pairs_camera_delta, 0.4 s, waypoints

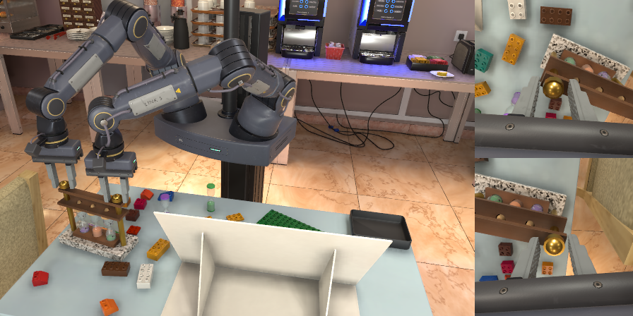R -458 66 1024, -3 88 48, -100 -4 2, 35. L -305 98 976, -3 88 48, -100 -4 2, 36. Base. Camera 742, 3 -88 -48

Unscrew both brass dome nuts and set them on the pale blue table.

R: position x=+0 y=+0 z=+0 rotation rx=-0.4 ry=+11.7 rz=+6.8 grip=-35 | L: position x=+0 y=+0 z=+0 rotation rx=-0.4 ry=+12.1 rz=+6.6 grip=-36 | base forward=+0 left=+0 turn_left=+0.0
